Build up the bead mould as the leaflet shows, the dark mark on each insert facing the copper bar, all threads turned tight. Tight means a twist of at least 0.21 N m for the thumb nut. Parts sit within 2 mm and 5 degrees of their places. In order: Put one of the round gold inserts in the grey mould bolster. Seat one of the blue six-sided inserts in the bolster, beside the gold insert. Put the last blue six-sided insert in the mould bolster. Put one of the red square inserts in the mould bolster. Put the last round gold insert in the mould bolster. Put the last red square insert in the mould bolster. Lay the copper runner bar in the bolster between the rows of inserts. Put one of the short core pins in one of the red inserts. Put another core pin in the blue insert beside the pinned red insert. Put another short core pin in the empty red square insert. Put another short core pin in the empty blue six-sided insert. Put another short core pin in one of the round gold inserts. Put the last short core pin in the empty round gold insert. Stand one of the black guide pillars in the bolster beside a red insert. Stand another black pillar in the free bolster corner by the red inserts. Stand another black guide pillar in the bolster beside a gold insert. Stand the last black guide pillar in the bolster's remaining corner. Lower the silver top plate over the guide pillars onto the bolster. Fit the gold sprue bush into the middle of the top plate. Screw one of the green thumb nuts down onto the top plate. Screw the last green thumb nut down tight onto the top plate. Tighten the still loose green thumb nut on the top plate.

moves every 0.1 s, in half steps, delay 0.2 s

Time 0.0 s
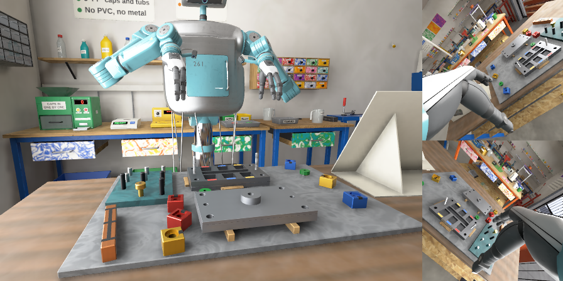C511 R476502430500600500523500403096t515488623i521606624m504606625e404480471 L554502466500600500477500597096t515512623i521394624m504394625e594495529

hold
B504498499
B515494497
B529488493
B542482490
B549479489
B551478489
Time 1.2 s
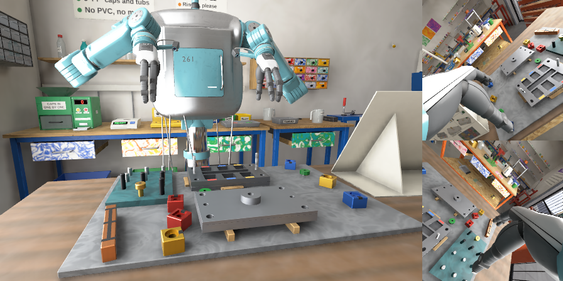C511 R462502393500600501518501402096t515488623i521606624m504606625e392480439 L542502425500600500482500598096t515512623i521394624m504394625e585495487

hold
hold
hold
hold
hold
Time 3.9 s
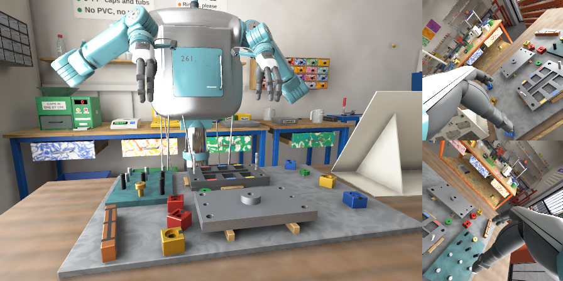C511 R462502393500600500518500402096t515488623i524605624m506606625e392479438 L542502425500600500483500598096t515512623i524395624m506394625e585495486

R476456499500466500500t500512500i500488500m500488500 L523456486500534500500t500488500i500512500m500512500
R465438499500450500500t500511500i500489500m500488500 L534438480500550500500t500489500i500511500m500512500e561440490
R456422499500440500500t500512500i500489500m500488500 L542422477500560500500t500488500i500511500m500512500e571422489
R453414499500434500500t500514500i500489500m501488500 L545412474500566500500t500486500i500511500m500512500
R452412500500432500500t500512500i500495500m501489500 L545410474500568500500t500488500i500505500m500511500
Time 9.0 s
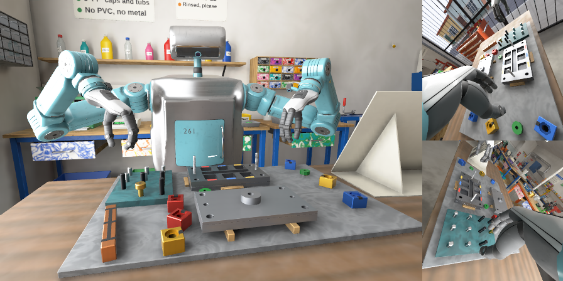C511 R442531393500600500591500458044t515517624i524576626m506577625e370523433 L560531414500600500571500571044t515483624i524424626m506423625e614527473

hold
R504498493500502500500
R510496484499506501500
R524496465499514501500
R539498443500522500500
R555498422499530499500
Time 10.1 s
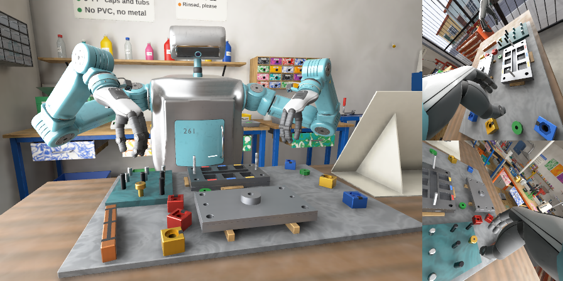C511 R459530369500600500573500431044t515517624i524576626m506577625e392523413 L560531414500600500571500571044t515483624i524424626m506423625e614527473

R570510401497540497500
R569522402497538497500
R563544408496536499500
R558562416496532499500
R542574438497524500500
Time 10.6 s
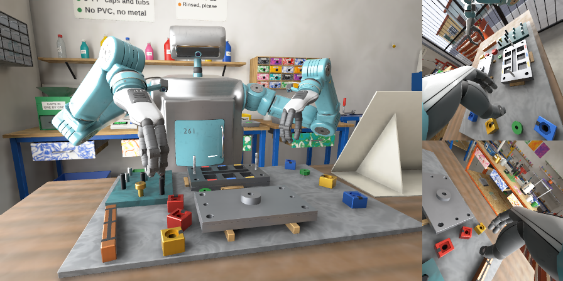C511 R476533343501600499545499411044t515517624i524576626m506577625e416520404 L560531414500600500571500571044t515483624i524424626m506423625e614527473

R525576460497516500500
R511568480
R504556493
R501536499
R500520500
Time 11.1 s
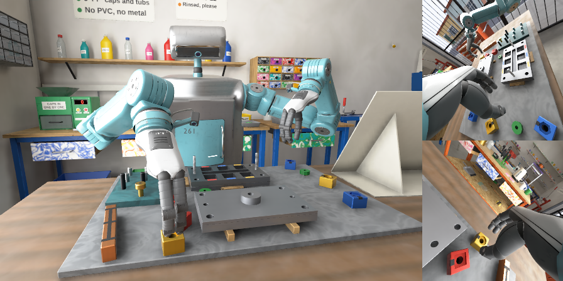C511 R484551331500600497530497405044t515517624i524576626m506577625e426525404 L560531414500600500571500571044t515483624i524424626m506423625e614527473

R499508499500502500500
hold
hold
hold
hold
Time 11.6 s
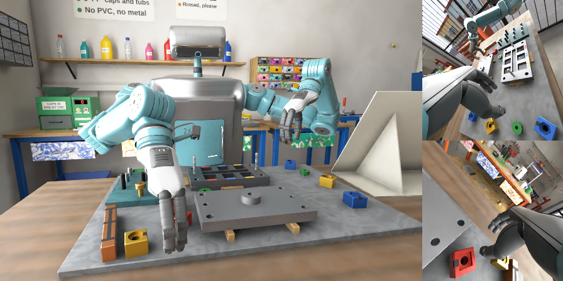C511 R484555331500600497530497405044t515517624i524576626m506577625e426526404 L560531414500600500571500571044t515483624i524424626m506423625e614527473

R486488500500498500500
R470478499500496500500
R445480496500494500500e452492500
R426488495500492500500
R439494496500492500500
R466500497
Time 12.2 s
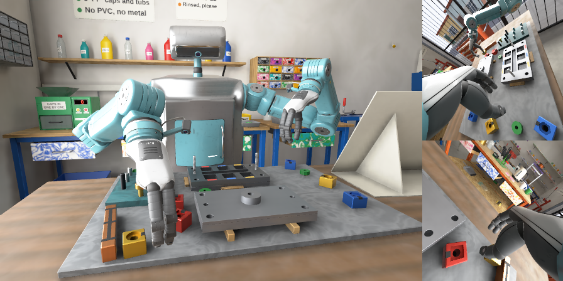C511 R476551331500600497533497406044t515517624i524576626m506577625e417525405 L561531414500600500571500571044t515483624i524424626m506423625e614527473

R490512499
R497520500
R499520499
R500514500
hold
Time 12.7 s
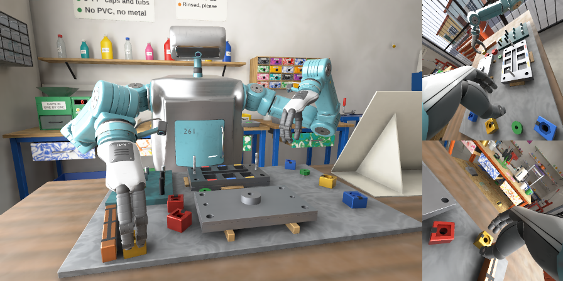C511 R470553330501600497535497407044t515517624i524576626m506577625e414527406 L560531414500600500571500571044t515483624i524424626m506423625e614527473

hold
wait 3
Rt500505500i500494500m500495500
R499502501501502499500
Rt500505500i500494500m500495500
Rt500504500i500494500m500495500
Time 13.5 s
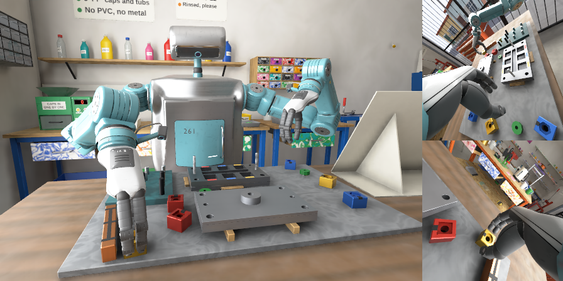C511 R470554330501600497535497406040t515519625i524573626m506574625e414527406 L560531414500600500571500571044t515483624i524424626m506423625e614527473

Rt500504500i500494500m500495500
Rt500499500i500499500m500495500
Rt500501500i500498500m500499500
Rt501511497i499494498m500497498
R500498500t501521495i499490497m500493497
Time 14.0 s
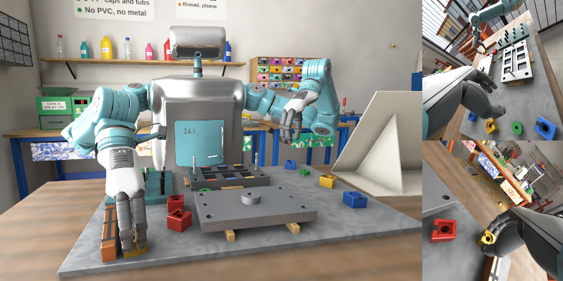C511 R470555330501600498535497406032t515521625i524568626m506568626e414527406 L560531414500600500571500571044t515483624i524424626m506423625e614527473

R501494501t502526492i498487496m499490496
R503476503t502524493
R506458508500496500500m499489496
R518440524500486500500i499487496
R534432545500474500500
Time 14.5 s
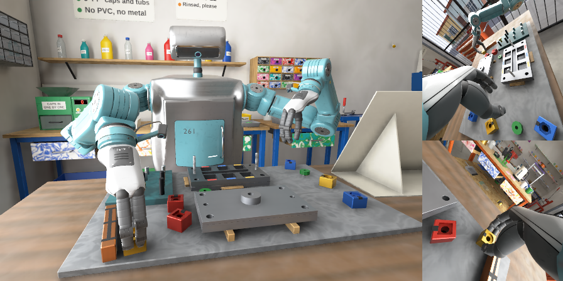C511 R470552331501600498535498406028t515524624i523567626m506568625e414526406 L560531414500600500571500571044t515483624i524424626m506423625e614527473

R557450571500460500500
R571476590500450500500
R577494599501444501500
R578498600501442501500e513508501
R581502603501442501500
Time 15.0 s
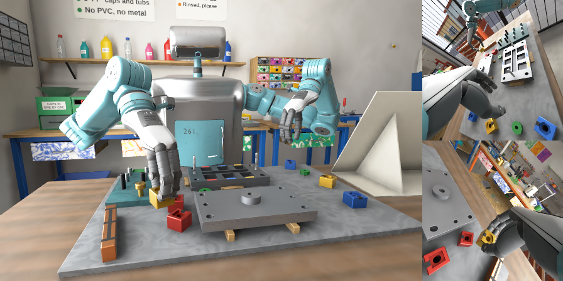C511 R483540347502600498563497422028t515524624i524567625m506568625e415525405 L560531414500600500571500571044t515483624i524424626m506423625e614527473

R582502604501442499500
R581502603501442499500
R579500602501442499500
R579500602501442501500
R581500600501442501500
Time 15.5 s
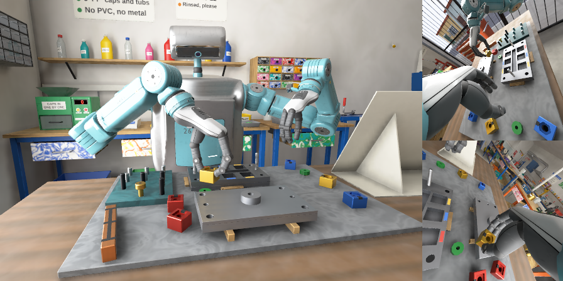C511 R504540374502600498593498464028t515524624i524567625m506568625e423527405 L560531414500600500571500571044t515483624i524424626m506423625e614527473

R575502595501446499500
R565506582501454499500
R544522558501468499500
R527532535501480499500
R511530514
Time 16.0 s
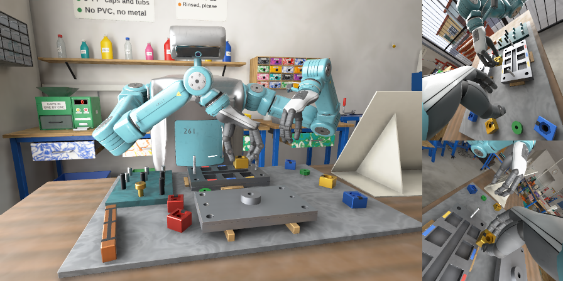C511 R523541398502600500599498511028t515524624i524567625m506568625e438528406 L560531414500600500571500571044t515483624i524424626m506423625e614527473

R503520503500498500500
R500508500
R500502500
hold
hold
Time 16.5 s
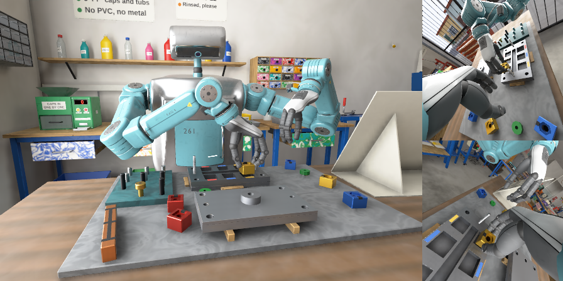C511 R526547401502600500599498517028t515524624i524567625m506568625e439531407 L560531414500600500571500571044t515483624i524424626m506423625e614527473

hold
R500502503501502499500t504532489i497483495m500486495
R501506504503506497500t505534487i497482494m500485494
R501512501t505535487i497481494m499484494
R500518500
R500522500
R500526500
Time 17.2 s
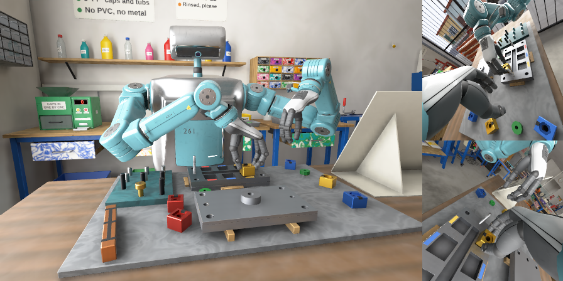C511 R526549401504600501599496514028t515524624i523567625m506567625e438533408 L560531414500600500571500571044t515483624i524424626m506423625e614527473

R500532500
R500534500
R500538500
R500538500500500503500
R499534499
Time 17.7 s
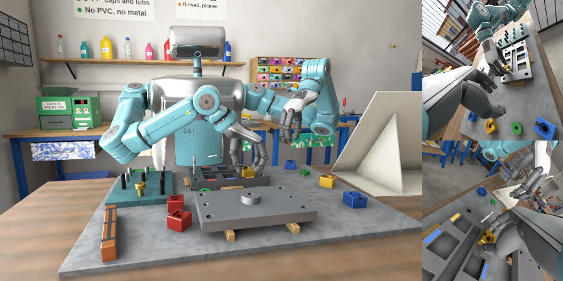C511 R526551401505600501599495514027t515524624i523566625m506567625e437535408 L560531414500600500571500571044t515483624i524424626m506423625e614527473

hold
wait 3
R500516500t501519495i499490497m500492497
R500504500t500499500i500499500m500499500
R499502499i500501500m500501500
R497500500t500499500i500502500m500502500
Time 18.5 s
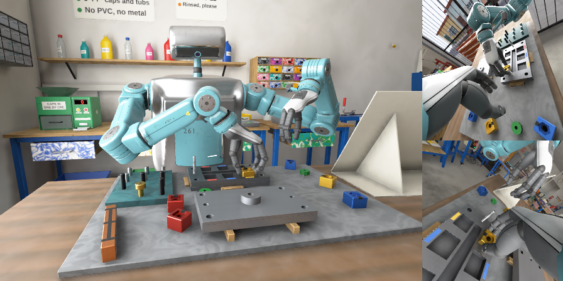C511 R526552401504600501599496514028t515523624i523566625m506567625e438534408 L560531414500600500571500571044t515483624i524424626m506423625e614527473

R494490500t500499500i500502500m500502500
R489478497499500501500t500498500i500502500m500502500
R472476494499500504500t500496500i500506500m500506500
R459484493499500507500t500497500i500506499m500506500
R467496493i501504499m500503500
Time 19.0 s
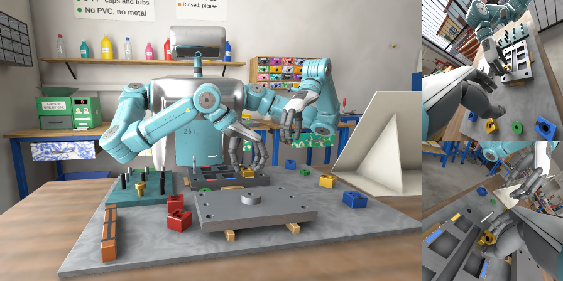C511 R524549401503600500599497514035t515520624i523571626m506571625e436532407 L561531414500600500571500571044t515483624i524424626m506423625e614527473

R486506497i501501500
R497518500t500501500m501499500
R500526500
R499532499
R499538499
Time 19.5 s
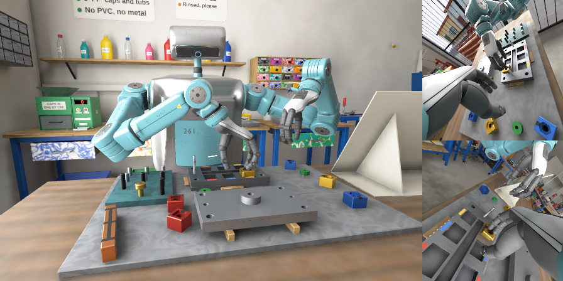C511 R519548400501600500599499514041t515518624i524575625m506575625e433533407 L560531414500600500571500571044t515483624i524424626m506423625e614527473

R497536497
Rm500501502
Rm500502502
Ri500503501
Rm500503502
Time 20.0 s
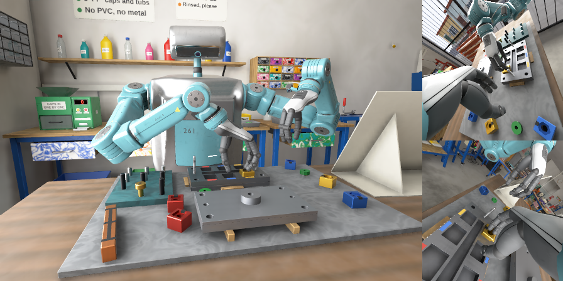C511 R520549400504600500599496514039t515519624i524573625m506573624e432534408 L560531414500600500571500571044t515483624i524424626m506423625e614527473

hold
Ri500504501
Ri500504502
Rm500504503
R496524499 L503500494500498500500
R497510497i500505501 L506498489500496500500
R499494499 L513496470500486500500
R500478500 L524496445500472500500
